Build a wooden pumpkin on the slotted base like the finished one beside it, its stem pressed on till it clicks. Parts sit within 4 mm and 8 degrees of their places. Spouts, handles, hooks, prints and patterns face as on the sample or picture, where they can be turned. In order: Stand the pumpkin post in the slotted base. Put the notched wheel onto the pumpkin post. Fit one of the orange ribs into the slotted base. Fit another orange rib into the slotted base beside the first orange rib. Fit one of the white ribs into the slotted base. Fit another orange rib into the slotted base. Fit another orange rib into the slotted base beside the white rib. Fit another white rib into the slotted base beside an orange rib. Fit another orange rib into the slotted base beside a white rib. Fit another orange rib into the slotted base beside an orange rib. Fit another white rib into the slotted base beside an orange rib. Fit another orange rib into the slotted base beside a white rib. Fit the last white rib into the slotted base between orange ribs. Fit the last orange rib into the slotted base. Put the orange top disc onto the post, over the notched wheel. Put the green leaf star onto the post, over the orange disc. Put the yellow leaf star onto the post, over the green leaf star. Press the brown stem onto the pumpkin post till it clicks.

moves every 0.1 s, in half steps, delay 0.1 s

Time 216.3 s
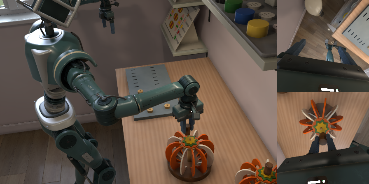C536 R533715473499600500409500458024e462667453 L440703695501600500550499414110e366659697

R511508478500496500500
R507508487
R503508494
R502512499
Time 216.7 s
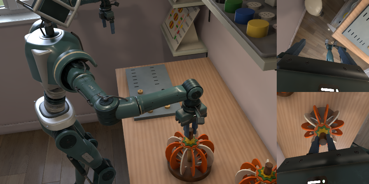C536 R536717470499600501410500456024e463667453 L440703695501600500550499414110e366659697

R500516500
R500512500
R500508500
R500512500
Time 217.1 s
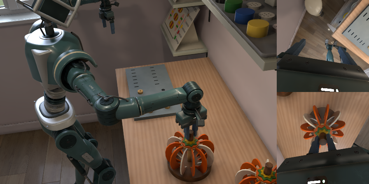C536 R536720469499600500410500456024e463667453 L440703695501600500550499414110e366659697

R500516500
R497516499
R499516498
hold
